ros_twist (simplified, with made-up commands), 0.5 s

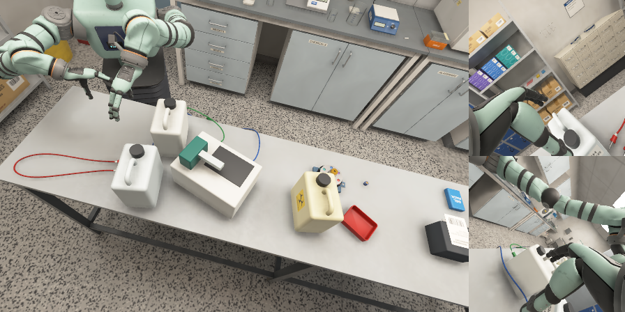R 527 -28 242, 13 34 -93, -3 94 34, 81, tips 13 -10 103, 20 89 104, 5 90 105. L 694 66 340, 10 -21 -97, -92 35 -17, 81, tips 12 11 103, 20 -89 104, 5 -89 105. Base. Camera 1198 223 853, -50 20 -85, 20 97 11

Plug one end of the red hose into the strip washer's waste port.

right_twist: {linear: {x: 0.063, y: -0.003, z: -0.054}, angular: {x: 0.01, y: 0.18, z: -0.55}}
right_gripper: {position: 0.047}
right_thumb: {thumb_x: 0.000, thumb_y: 0.047, thumb_z: 0.003}
right_index: {index_x: 0.000, index_y: -0.045, index_z: 0.001}
right_middle: {middle_x: -0.001, middle_y: -0.036, middle_z: 0.000}
left_twist: {linear: {x: -0.046, y: 0.077, z: -0.031}, angular: {x: 0.43, y: 0.10, z: 0.35}}
left_gripper: {position: 0.048}
left_thumb: {thumb_x: 0.000, thumb_y: -0.045, thumb_z: 0.002}
left_index: {index_x: 0.000, index_y: 0.042, index_z: 0.002}
left_middle: {middle_x: 0.000, middle_y: 0.039, middle_z: -0.001}
cmd_vel: {linear: {x: 0.000, y: 0.000}, angular: {z: 0.000}}
